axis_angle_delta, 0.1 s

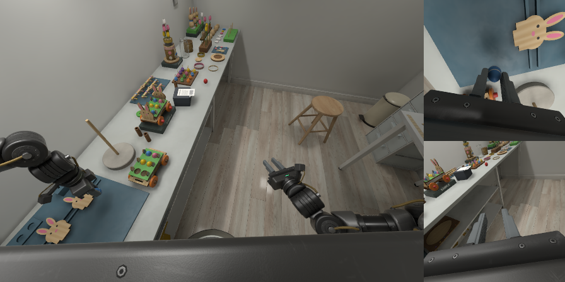R 442 -261 149, 91 25 -34, 26 -96 0, 30. L 349 456 125, 0 0 -100, 74 67 0, 25. Base. Camera 123 -2 750, 59 -2 -81, -3 -100 0

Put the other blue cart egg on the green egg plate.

right position: 0.0 0.0 0.0
left position: 3.6 -6.1 1.1; rotation: 0.00 0.00 -1.00 20.7; gripper: 1.5
